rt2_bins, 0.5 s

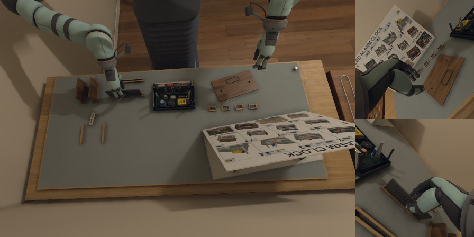R 512 -194 65, -1 1 -100, 100 0 -1, 19, tips 13 23 104, 18 55 105, 4 55 105. L 466 322 135, 0 0 -100, -100 8 0, 21, tips 13 -23 105, 18 -56 106, 3 -56 105. Base. Camera 813 46 682, -27 -3 -96, 5 100 -5

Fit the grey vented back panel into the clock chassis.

0 128 128 128 128 128 128 226 128 132 129 128 125 128 128 125 128 128 128 128 128 128 128 190 128 128 128 128 128 128 128 128 128 128 128 128
